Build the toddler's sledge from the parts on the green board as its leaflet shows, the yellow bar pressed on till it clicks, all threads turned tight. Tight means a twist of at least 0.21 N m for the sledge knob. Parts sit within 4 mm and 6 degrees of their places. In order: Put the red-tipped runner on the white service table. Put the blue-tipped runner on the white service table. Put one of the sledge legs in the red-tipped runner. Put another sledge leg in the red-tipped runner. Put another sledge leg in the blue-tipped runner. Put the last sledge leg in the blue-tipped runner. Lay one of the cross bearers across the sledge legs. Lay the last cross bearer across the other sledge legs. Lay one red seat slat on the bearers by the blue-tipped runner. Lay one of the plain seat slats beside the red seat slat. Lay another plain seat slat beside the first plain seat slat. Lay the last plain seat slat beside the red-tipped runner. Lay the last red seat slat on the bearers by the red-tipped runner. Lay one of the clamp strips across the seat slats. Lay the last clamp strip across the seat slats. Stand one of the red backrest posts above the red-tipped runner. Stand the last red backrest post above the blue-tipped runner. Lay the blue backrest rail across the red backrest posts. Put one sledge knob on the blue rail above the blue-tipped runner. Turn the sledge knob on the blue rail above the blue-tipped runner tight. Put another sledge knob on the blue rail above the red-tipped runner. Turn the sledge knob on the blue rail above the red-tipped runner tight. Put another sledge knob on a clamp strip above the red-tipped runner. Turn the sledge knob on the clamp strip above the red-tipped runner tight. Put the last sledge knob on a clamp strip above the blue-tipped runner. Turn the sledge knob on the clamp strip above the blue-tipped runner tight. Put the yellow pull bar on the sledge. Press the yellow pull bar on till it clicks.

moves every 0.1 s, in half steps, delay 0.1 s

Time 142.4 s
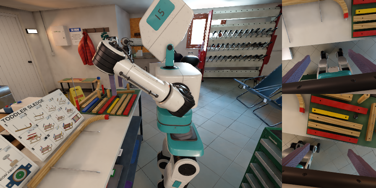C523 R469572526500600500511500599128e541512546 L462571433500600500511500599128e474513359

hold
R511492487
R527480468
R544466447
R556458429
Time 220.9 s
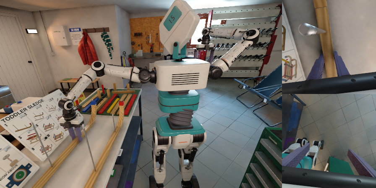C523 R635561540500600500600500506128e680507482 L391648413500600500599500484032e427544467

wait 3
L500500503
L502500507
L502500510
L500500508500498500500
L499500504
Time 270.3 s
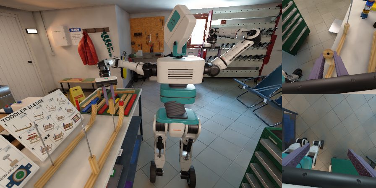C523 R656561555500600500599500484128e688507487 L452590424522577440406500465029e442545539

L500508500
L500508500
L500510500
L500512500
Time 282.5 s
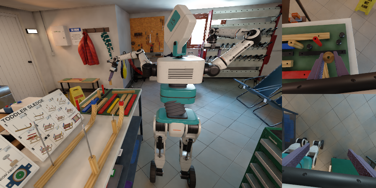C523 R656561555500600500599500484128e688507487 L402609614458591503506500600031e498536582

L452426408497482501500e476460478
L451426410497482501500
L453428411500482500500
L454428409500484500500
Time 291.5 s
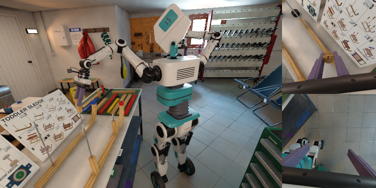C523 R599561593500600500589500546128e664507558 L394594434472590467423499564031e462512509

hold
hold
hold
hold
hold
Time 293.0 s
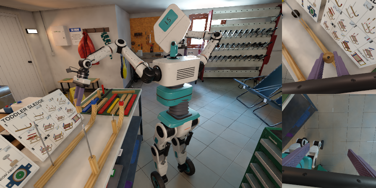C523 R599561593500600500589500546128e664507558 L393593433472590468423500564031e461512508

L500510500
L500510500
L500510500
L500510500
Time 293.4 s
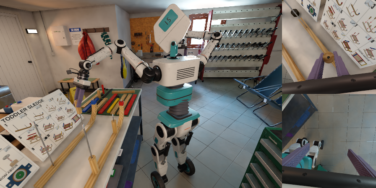C523 R599561593500600500589500546128e664507558 L393596433472590468423500564031e461513508

L500510500
L500510500
L500508500
L500508500
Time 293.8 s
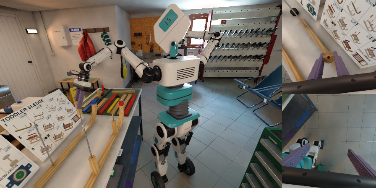C523 R599561593500600500589500546128e664507558 L393598433472590467423500564031e460513508

L501510502
hold
hold
L500500500502500499500
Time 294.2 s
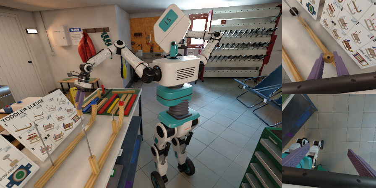C523 R599561593500600500589500546128e664507558 L393600433472590467423500564031e460514508

hold
L500504500
L501526502
L501550502e485508491
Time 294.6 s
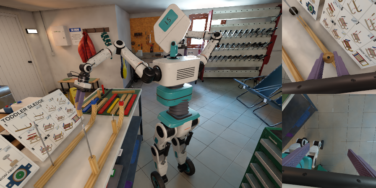C523 R599561593500600500589500546128e664507558 L393601433472591468423499564031e459514508

L500566500e481510484
L500572500e477514481
L501572502e476516479
L503570501e476516479
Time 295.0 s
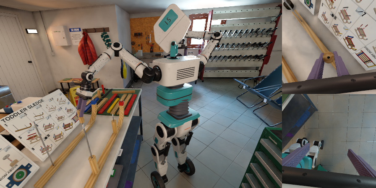C523 R599561593500600500589500546128e664507558 L393616433473591468423500564031e455517505

L503560501e479516480
L501548502e482512483
L501532502e488508487
L501520502e492504490
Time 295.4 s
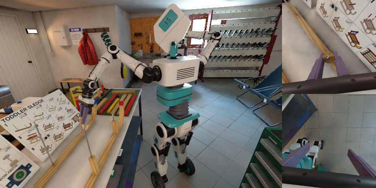C523 R599561593500600500589500546128e664507558 L393628433472591468423499564031e450521501

Le496502495
hold
hold
L500500500500500500517
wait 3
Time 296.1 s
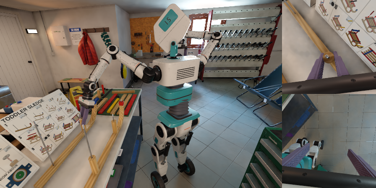C523 R599561593500600500589500546128e664506558 L393630433472590468423500564031e449521500

hold
L500500500
L504484505
L510454513
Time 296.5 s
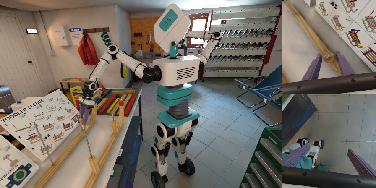C523 R599561593500600500589500546128e664506558 L393630433472591468423499564048e449521500

L514434518
L516432517e540476534
L512452513e530482520
L506480504e513494510
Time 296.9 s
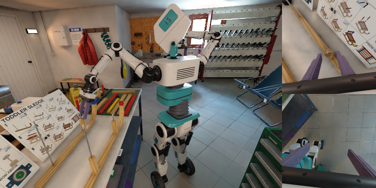C523 R599561593500600500589500546128e664507558 L396617437472590468423499564048e456516507

Le502500504
hold
L498500501
L499482507500504500500
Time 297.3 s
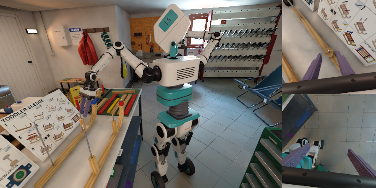C523 R599561593500600500589500546128e664507558 L397615437472591468423499564048e458516508

L497454519500508500500
L491446551499522503500e544472523
L481460592497540503500e559462523
L477480619495550504500e561464518
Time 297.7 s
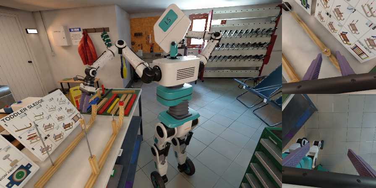C523 R599561593500600500589500546128e664506558 L395607443469590470429499571048e464512511

L476498626496554506500e553466509
L477508628496556506500e538468493
L477512630498556505500
L478512632500556506500
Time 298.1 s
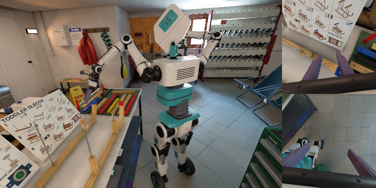C523 R599561593500600500589500546128e664507558 L391605470455588482463500593048e475505513

L478512632501554508500e498470453
L480512631501554508500e484474444
L480512631502556506500e470484441
L480512631502556506500
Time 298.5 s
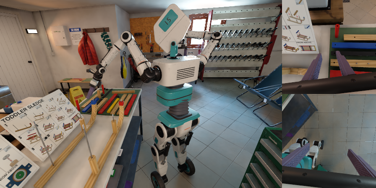C523 R599561593500600500589500546128e664507558 L386608500447585503505500600048e476499505

L483510632503556507500
L484510625505552507500
L486510609504546505500e461526488
L487510600504544505500e476532525
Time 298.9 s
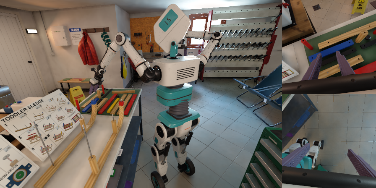C523 R599561593500600500589500546128e664507558 L382611529449582526545500589048e467501497

L488510609506546504500e481542549
L487510622506552504500e482556561
L486512629507554506500e481574570
L487512626507554506500e481588570
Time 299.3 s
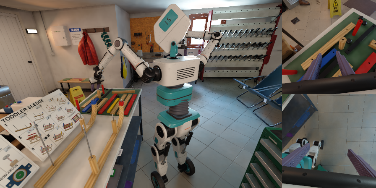C523 R599561593500600500589500546128e664507558 L380613554460580545574500567048e462511508

L491510605506546504500e484586556
L495508578505534502500e485574536
L498504544504520500500e490546519
hold
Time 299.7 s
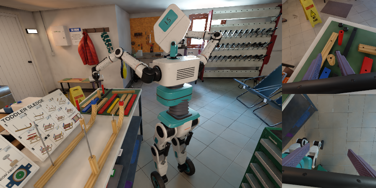C523 R599561593500600500589500546128e664507558 L378615577476577559593501538048e459529521

L500500500
hold
L500502500
L498522501e499518509
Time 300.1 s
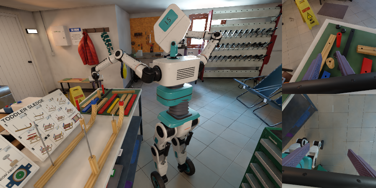C523 R599561593500600500589500546128e664506558 L378615579478577560594500535048e459531521

L497546499e499540520
L499552498e502544521
L499546498e501542519
L499538498e502538516
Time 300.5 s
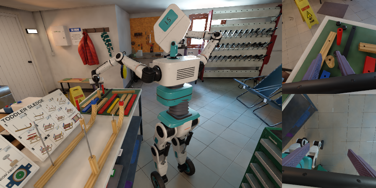C523 R599561593500600500589500546128e664507558 L378624579478577560594500535048e459540526

L500534500e503534514
L500532500e505534513
L500528500e503534512
L500518500e503522507
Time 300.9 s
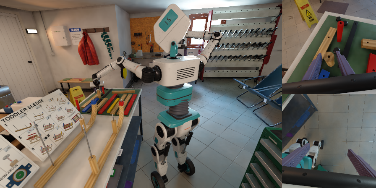C523 R599561593500600500589500546128e664507558 L378632579478577560594500535048e460548528

hold
L500502500
L500500500500500500460
L500500500500500500460
L500500500500500500460
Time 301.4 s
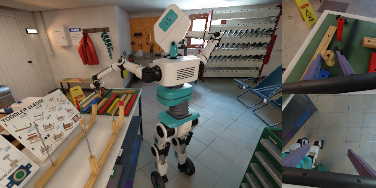C523 R599561593500600500589500546128e664507558 L378633579478577560594500535048e460549529

hold
L500500500500500500490
L500500500500500500490
L500500500500500500490
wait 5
L500476500e509494507
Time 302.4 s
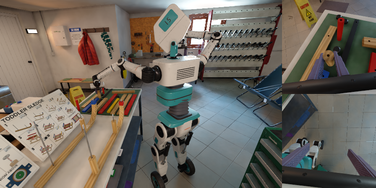C523 R599561593500600500589500546128e664507558 L378633579478577560594500535031e460549529

L500454500e517484510
L500446500e513476505
L500454500e510478503
L500474500
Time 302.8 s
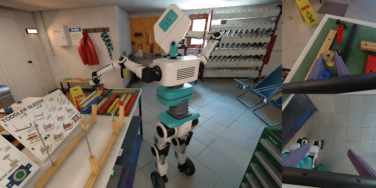C523 R599561593500600500589500546128e664506558 L378624579477576560594500535031e462546530

hold
hold
hold
hold
L496488469500492500500
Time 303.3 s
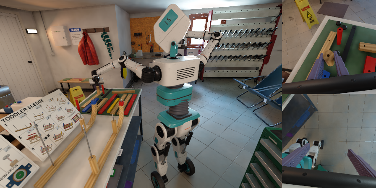C523 R599561593500600500589500546128e664506558 L378622579478577560594500535031e463544530

L493474436500482500500
L494460410500476500500
L492454391500472500500e518442491
L491452383499470498500e513442484
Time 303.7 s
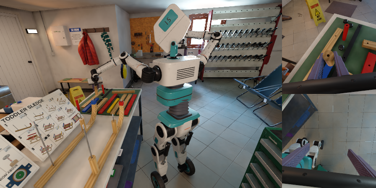C523 R599561593500600500589500546128e664506558 L376616563469576557588500548031e466537531

L490454379497470499500e511452485
L490454381497470499500e508458484
L490454381499470498500e505460481
L490452379500468500500e502464478
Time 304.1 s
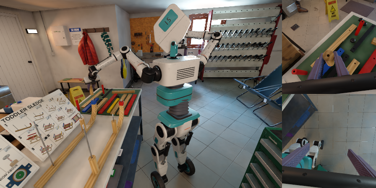C523 R599561593500600500589500546128e664506558 L374605537457576548574500567031e469526527

L490452379500468500500e501466476
L490454379500470500500e498470475
L492454380498470501500e496472474
L492452380497468499500e496474474
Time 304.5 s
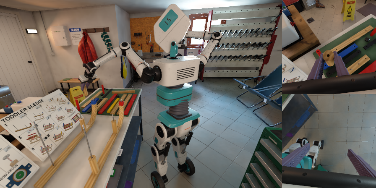C523 R599561593500600500589500546128e664507558 L372595510447576537556500583031e469518522

L491452378499468498500
L492454380500470500500
L492454380500468500500
L492452380500468500500e484484466
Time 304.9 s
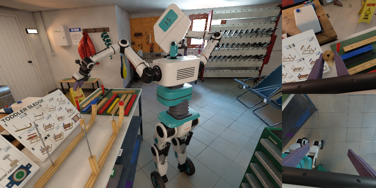C523 R599561593500600500589500546128e664507558 L370584482440577523535499594031e467513515

L492452380498470501500e482484462
L493452377498470501500e478492462
L494452379498468501500e477496460
L494454379500468500500
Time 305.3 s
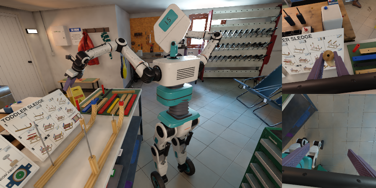C523 R599561593500600500589500546128e664507558 L369573455437577508512500599031e462510506

L494452379501468502500
L494452379499468503500
L494452379498470501500
L497454380498470501500e473502440
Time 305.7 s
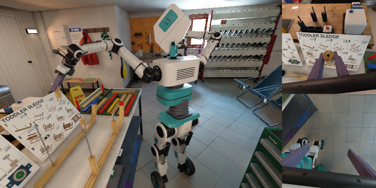C523 R599561593500600500589500546128e664507558 L367563428436577492487499599031e456510496

L496456385499470503500e479502437
L496462406499476503500
L499472434498482501500
L499484466498490501500
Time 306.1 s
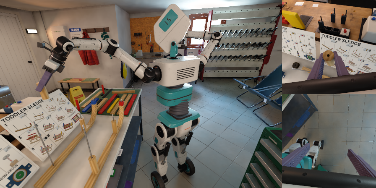C523 R599561593500600500589500546128e664507558 L367554405439577480468499595031e450511482

L498496490
hold
hold
L511502469
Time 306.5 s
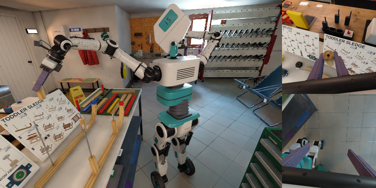C523 R599561593500600500589500546128e664507558 L367553402440577478465500594031e449512479

L526504436
L538510407e505490429
L542512392e509494416
L538512396e502510419
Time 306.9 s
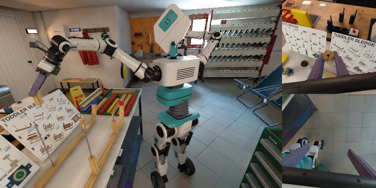C523 R599561593500600500589500546128e664507558 L373554387440577478466500594031e449511469

L532512414e490528437
L522510442e488528460
L512506465e493520477
L509504475e497514482
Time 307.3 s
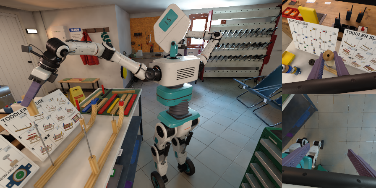C523 R599561593500600500589500546128e664506558 L379557370440577478466500594031e448515454

L510508477e498514484
L507514480e495514487
L505516485e494514491
L503510492
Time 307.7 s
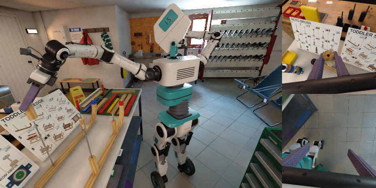C523 R599561593500600500589500546128e664506558 L380559365440577478465500594031e447519450

hold
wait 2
L500500500
L500502500
L499504498e494510502
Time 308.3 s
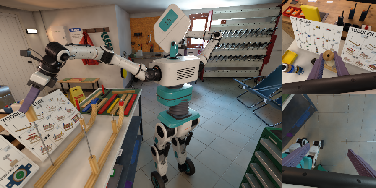C523 R599561593500600500589500546128e664507558 L381560365440577478465500594031e447520449

L499506498e490516502
L500508500e491516504
L500510500
L500510500
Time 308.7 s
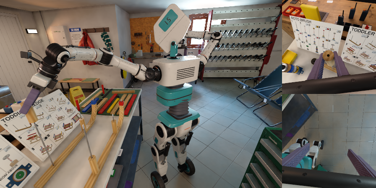C523 R599561593500600500589500546128e664506558 L381562364440577478465500594031e445522450

L500510500
L500510500
L500510500
L500510500
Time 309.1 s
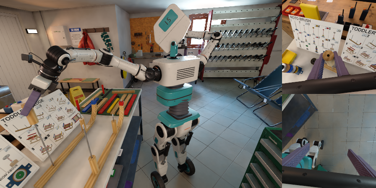C523 R599561593500600500589500546128e664507558 L381564364440577478465500594031e445523450

L500510500
L500510500
L500510500
L500510500
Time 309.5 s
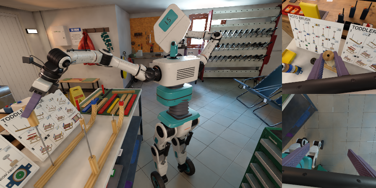C523 R599561593500600500589500546128e664507558 L380566364440577478465500594031e444524450

hold
hold
hold
L501526502
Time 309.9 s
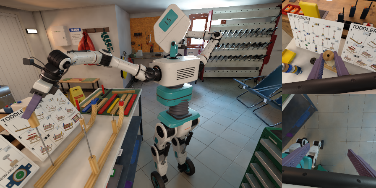C523 R599561593500600500589500546128e664507558 L381567364440577478465500594031e444524451

L500552500
L500566500
L500570500
L500572500e494514500
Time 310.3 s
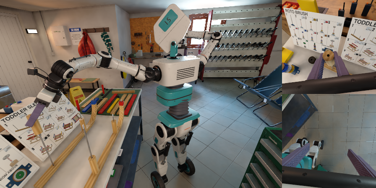C523 R599561593500600500589500546128e664507558 L380579364440577478465500594031e442527452

L502572499e497510497
L501572502
L501570502
L502570499
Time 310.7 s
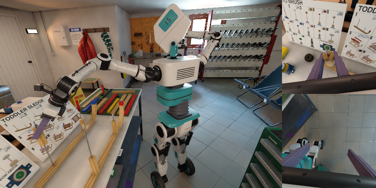C523 R599561593500600500589500546128e664507558 L380595364440576478465500594031e441530451

L500572500
L500572500
L500570500
L502570499
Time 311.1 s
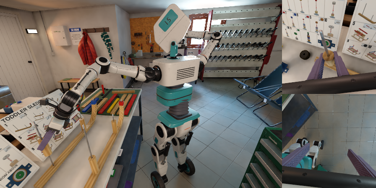C523 R599561593500600500589500546128e664507558 L380611364440577478465500594031e440535449

L500568500
L501560502
L501548502
L500532500
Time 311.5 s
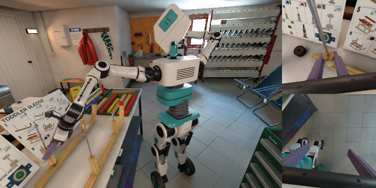C523 R599561593500600500589500546128e664507558 L380627364440577478465500594031e439542444

L500518500
L501508502
hold
hold
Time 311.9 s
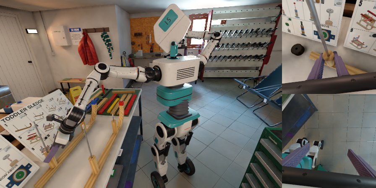C523 R599561593500600500589500546128e664507558 L380629364440577478465500594031e439543444

L500500500500500500517
hold
hold
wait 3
L503494501
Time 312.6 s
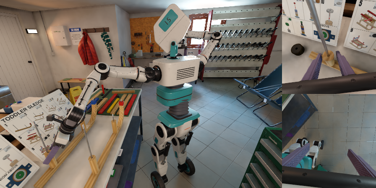C523 R599561593500600500589500546128e664507558 L380629364440577478465500594048e439543444

L515472505e504474509
L530448509
L536440514
L531446511
